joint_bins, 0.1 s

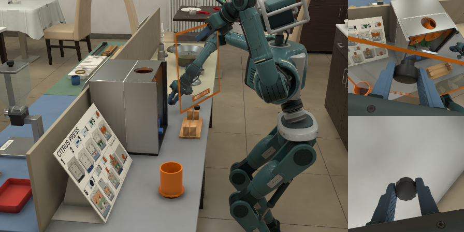R joints 98 43 -120 108 -128 55 -49, 536 -194 827, 54 0 -84, 64 66 40, 31. L joints 150 75 -82 91 -65 105 3, 343 388 1325, 66 -36 -67, -48 -88 -1, 35. Torso joints 330. Base. Camera 253 1855 1685, 12 -90 -41, -99 -13 -1

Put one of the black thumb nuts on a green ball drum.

124 119 130 138 103 143 146 0 128 128 128 128 128 128 128 0 128 128 128 128
